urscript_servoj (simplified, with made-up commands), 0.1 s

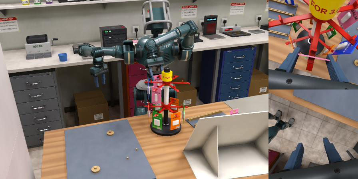R joints 142 79 -128 106 -77 100 161, 379 -423 248, -1 1 -100, 70 -72 -1, 46. L joints 133 -5 -112 87 -76 78 -78, 470 -62 302, 51 17 -85, 31 -95 0, 62. Torso joints 489. Base. Camera 1918 -321 907, -90 7 -42, 9 100 -3
right: servoj([2.4799, 1.3812, -2.2403, 1.8540, -1.3507, 1.7520, 2.8065])
right: rq_move(148)
left: servoj([2.3194, -0.0904, -1.9553, 1.5146, -1.3331, 1.3578, -1.3543])
left: rq_move(112)
set_torso([0.489])
set_base([0.000, 0.000, 0.0000])

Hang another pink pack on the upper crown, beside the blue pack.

left: servoj([2.3170, -0.1107, -1.9571, 1.4886, -1.3248, 1.3733, -1.3387])
left: rq_move(117)
